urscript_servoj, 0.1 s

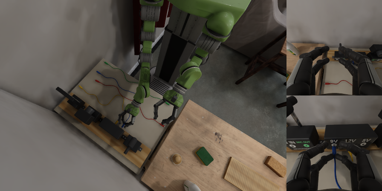R joints -29 8 31 71 -10 -70 142, 696 23 63, 85 -1 -52, -1 -100 0, 26, tips 18 -21 147, 18 21 146, -18 9 144, -18 -9 144. L joints 0 -11 84 81 39 -116 129, 604 199 348, 87 0 -50, 0 -100 0, 26, tips 18 21 146, 18 -21 147, -18 -21 147, -18 21 147. Torso joints 628. Base. Camera 774 184 1007, -31 -17 -93, -56 83 4
servoj([-0.5074, 0.1478, 0.5397, 1.2439, -0.1816, -1.2147, 2.4751]) # right
rq_move(202) # right
set_thumb([0.018, -0.021, 0.147]) # right
set_index([0.018, 0.021, 0.146]) # right
set_middle([-0.018, 0.009, 0.144]) # right
set_ring([-0.018, -0.009, 0.144]) # right
servoj([0.0045, -0.1867, 1.4636, 1.4200, 0.6803, -2.0244, 2.2447]) # left
rq_move(203) # left
set_thumb([0.018, 0.021, 0.146]) # left
set_index([0.018, -0.021, 0.147]) # left
set_middle([-0.018, -0.021, 0.147]) # left
set_ring([-0.018, 0.021, 0.147]) # left
set_torso([0.628])
set_base([0.000, 0.000, 0.0000])

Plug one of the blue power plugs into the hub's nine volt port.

servoj([-0.5004, 0.1701, 0.5306, 1.2214, -0.1831, -1.2009, 2.4699]) # right
set_middle([-0.018, -0.007, 0.136]) # right
set_ring([-0.018, 0.007, 0.136]) # right
servoj([0.0044, -0.1837, 1.4614, 1.4169, 0.6791, -2.0223, 2.2436]) # left
set_base([0.000, 0.000, 0.0001])
